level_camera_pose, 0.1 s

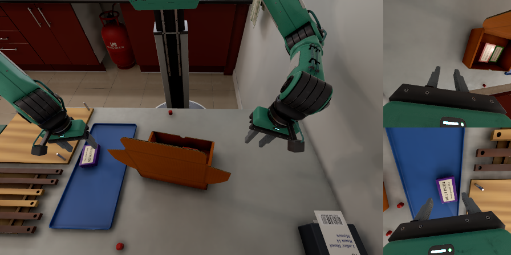R -388 539 306, 0 100 1, -99 0 -15, 74. L 193 458 280, -20 98 4, -96 -20 19, 35. Base. Camera 619, 0 81 58, 100 0 0
R403635326500600501401500485074 L548615320480598504404480519035 B500500500

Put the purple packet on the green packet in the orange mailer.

R403644326
